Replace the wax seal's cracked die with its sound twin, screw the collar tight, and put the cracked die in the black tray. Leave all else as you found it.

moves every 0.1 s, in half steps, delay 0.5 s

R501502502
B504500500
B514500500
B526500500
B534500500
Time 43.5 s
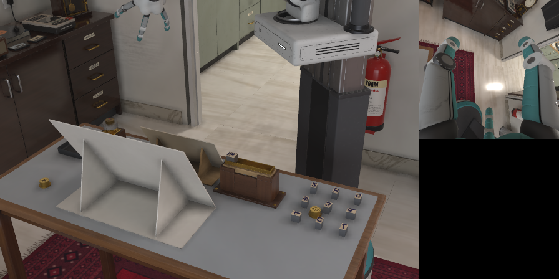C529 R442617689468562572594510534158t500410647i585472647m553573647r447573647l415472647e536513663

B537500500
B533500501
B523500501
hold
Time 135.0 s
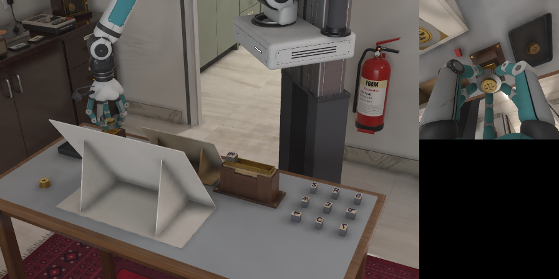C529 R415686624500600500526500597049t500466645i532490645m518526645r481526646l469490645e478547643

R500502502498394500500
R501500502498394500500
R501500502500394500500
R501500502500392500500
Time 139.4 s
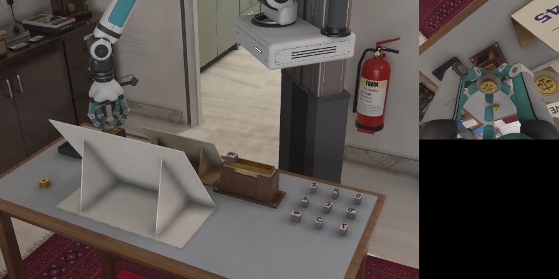C529 R415686623500600500452500412041t500472646i526492645m517523645r483523646l472492646e478547643

R501500504500586500500
R501500504500558500500t500519491i477508487m483481487l526506486
R503500505500540500500
R503500505500534500500
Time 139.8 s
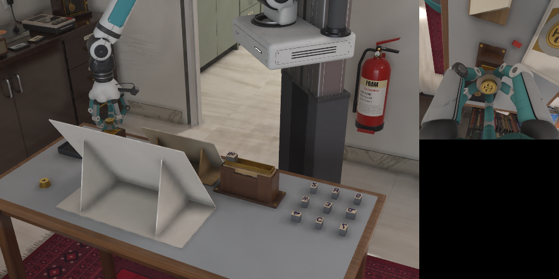C529 R415686623500600500404500472041t500472646i526492645m517523645r483523646l472492646e478547643

R503500505500534500500
R501500504500534500500
R501500504500536500500
R501500504500536500500
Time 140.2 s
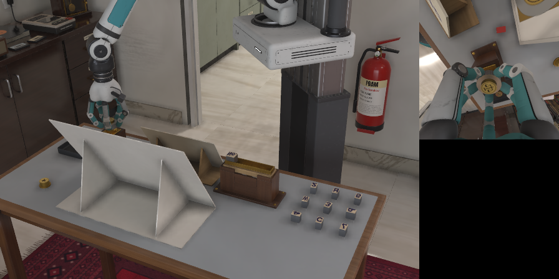C529 R415686623500600500404500528041t500472646i526492645m517523645r483523646l473491646e478547643

R501500504500534502500
R501500504500534502500
R501500504500534500500
R501500504500534500500
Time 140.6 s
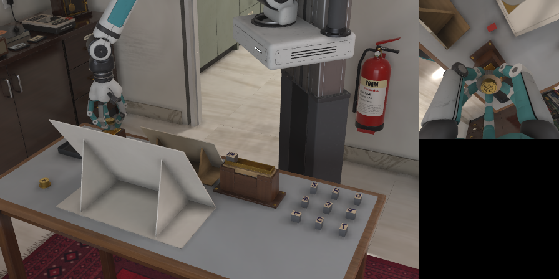C529 R415686623500600500414500551041t500472646i526492645m517523645r483523646l473491646e478547643

R501500504500538500500
R503500505500562500500
R501500504500588500500t500517493i480506490m485484490r514481489l522505489
R501500502500604500500t500507497i491503496m493493496r506491496l510502496
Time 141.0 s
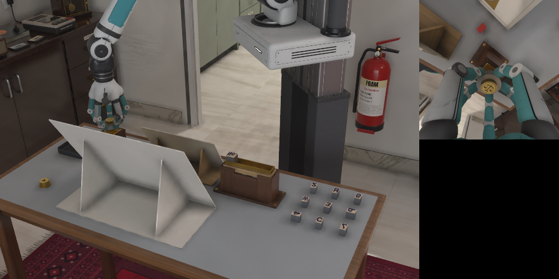C529 R415686623500600500430500572041t500472646i526492645m517523645r483523646l473491646e478547643

R503500503500606500500t500500499i500501500m500500501r500500501l501500500
R503500503500576500500t500499500i501500500m500501500r500501500l499500500
R501500502500532500500
Rt500500499i500500499m500501499r499500499l500500499
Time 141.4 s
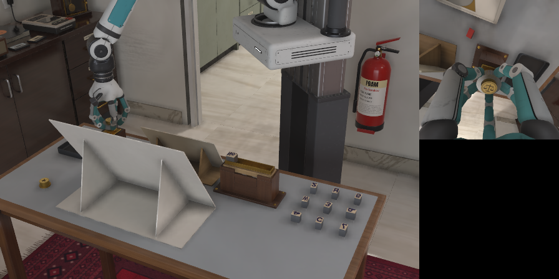C529 R415686623500600500463500593041t500472646i526491645m517523645r483523646l472491646e478547643

R501502502500500500500t500499499i501500499m501501499r498501499l499499499
Rt500495500i505499500m503504500r496504500l496498500
R501500502500476500500t500494500i506499500m503505500r497504500l495498500
R501500502500434500500t500497501i504499501m502503501l496499501
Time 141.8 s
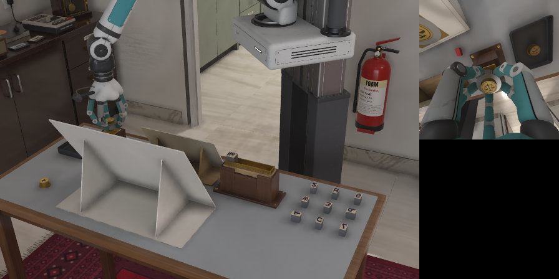C529 R415686624500600500525500597045t500469647i528490646m518524646r483525647l470491646e478547643

R501500502500404500500t500499500l499500501
R502502500500394500500
R500500500500394500500
R500500502500394500500
R501500502498394500500
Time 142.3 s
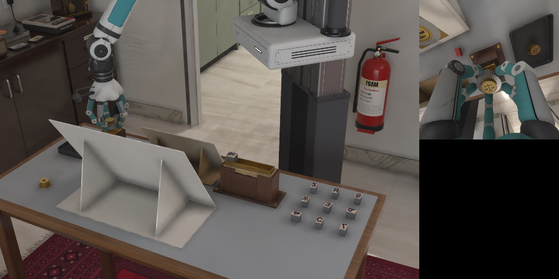C529 R415686624500600500519500598053t500465646i532490646m521527646r479528646l467489646e478547643

R501502502498394500500
R501502502500392500500
R501502502500392500500
R501500502500394500500
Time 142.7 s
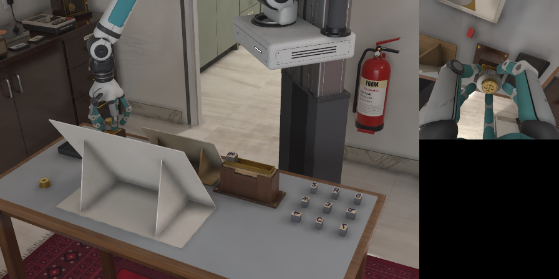C529 R415686624500600501447500585056t500464646i534489646m521529647r479529646l466489647e478547643

R501500502500394500500
R501500502500394500500
R500502502500394500500
R500502502500394500500
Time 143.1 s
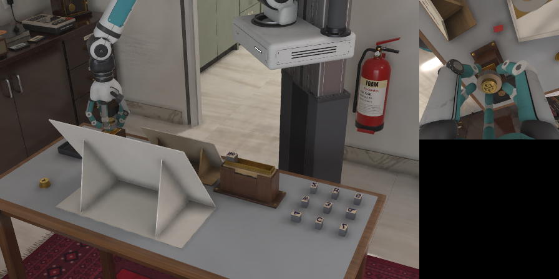C529 R415686624500600500402500522056t500464646i534489646m521529647r479529646l466489647e478547643

R502500500500392500500
R502500500500392500500
R501500502500394500500
R501502502500394500500
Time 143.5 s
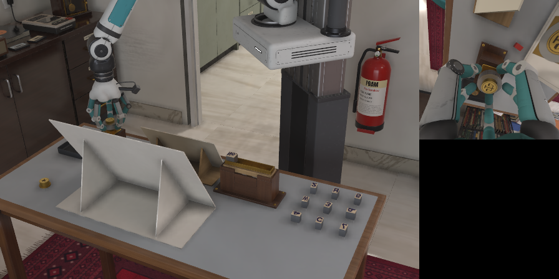C529 R415686624500600500416500446056t500464646i534489646m521529647r479529646l466489647e478547643

R501502502500394500500
R501500502500392500500
R501500502500392500500
R501500502500394500500
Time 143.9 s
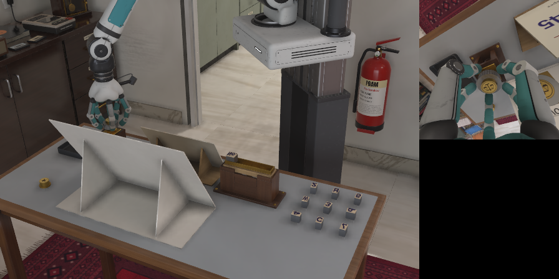C529 R415686624500600500480500402056t500464646i534489646m521529647r479529646l466489647e478547643

R501502502500394500500t500503500i497501500m498498500r502498500l504501500
R502502500498394500500t500505500i495501500m497496500r503497500l505502500
R502502500498410500500m497496500l505502499
R501500502500450500500t500505500i495501500m497496500r502497500l506502499
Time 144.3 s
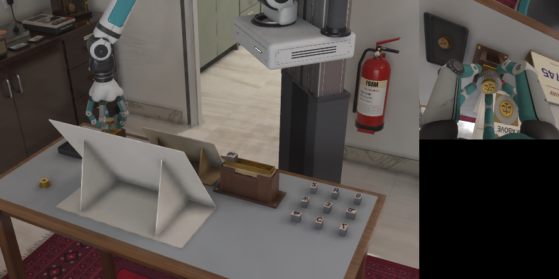C529 R415686624500600500556500417056t500464646i534489646m521529647r479529646l466489647e478547643

Rt500505500i495502500m497496500r502497500l504501500
Rr502497500l500499500
Ri496501499m498497499l504501499
R501502502500516500500t500511494i484505492m490487492r509488493l517506492
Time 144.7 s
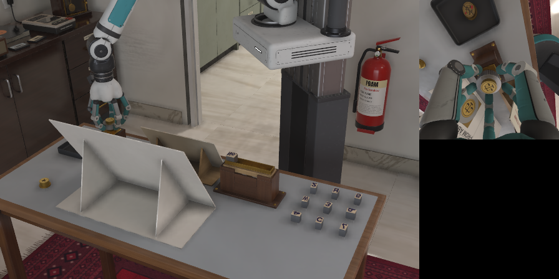C529 R415686624500600500598500481051t500466646i532490647m520527647r480527646l469490647e478547643

R501502502500556500500t500519490i475508486m484479486r515479487l527509485
R501500502500590502500t500518491m485480487r514480488l525508486
R501500502500602502500i475507487m485480487r514480488l526508486
R501500502500604500500t500519491i474507486m484479486r514479487l527508485
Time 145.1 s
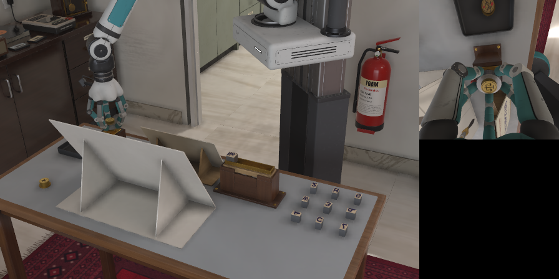C529 R415686624500600500600500503044t500470647i529491647m518524647r482525647l471490647e478547643

R500500502500604500500
R500500502500604500500
R501500502500604500500
R501500502500604500500
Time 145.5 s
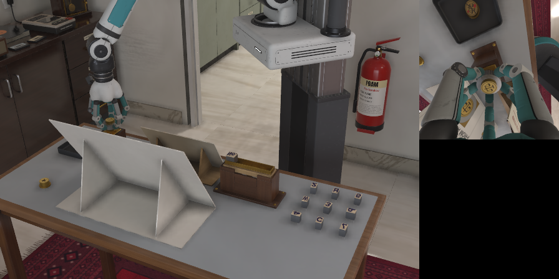C529 R415686624500600500594500467041t500472646i527492646m517523646r483524646l472491646e478547643

R501500502500604502500
R501500502500604502500
R501500502500604500500t500518491i475507486m485479486r513479487l526508486
R501500502500604500500
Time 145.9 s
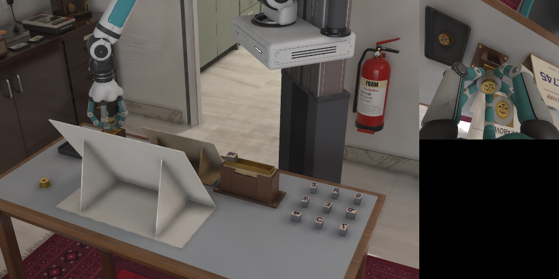C529 R415686624500600500545500411041t500472646i527492646m517523646r484524646l473491646e478547643

R501500502500604500500
R501500504500604500500
R501500504500604500500
R501500504500594500500
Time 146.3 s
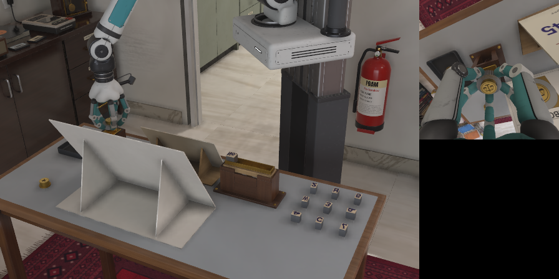C529 R415686624500600500470500405041t500472646i527492646m516523646r484524646l473491646e478547643

R501500504500568500500
R501500504500546500500
R501500502500536500500i474506486m484479486r512478487
R501500502500534500500
